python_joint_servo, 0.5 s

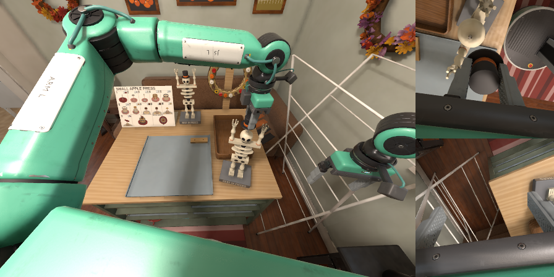R joints -23 123 19 136 107 -64 54, 389 -324 345, 0 0 -100, 0 100 0, 110. L joints 113 10 -98 93 -68 85 5, 522 -60 435, 1 0 -100, -97 -25 -1, 34. Torso joints 730. Base. Head 11 47. Camera 134 13 747, 67 13 -73, 19 -98 0
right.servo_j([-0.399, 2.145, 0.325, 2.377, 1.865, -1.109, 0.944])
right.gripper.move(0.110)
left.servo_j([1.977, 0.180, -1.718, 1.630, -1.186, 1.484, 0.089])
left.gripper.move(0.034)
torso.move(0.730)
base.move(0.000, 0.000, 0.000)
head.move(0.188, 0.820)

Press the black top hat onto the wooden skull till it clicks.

right.servo_j([-0.395, 2.144, 0.325, 2.378, 1.866, -1.111, 0.944])
left.servo_j([1.938, 0.176, -1.772, 1.660, -1.228, 1.417, 0.115])
left.gripper.move(0.023)
head.move(0.187, 0.820)
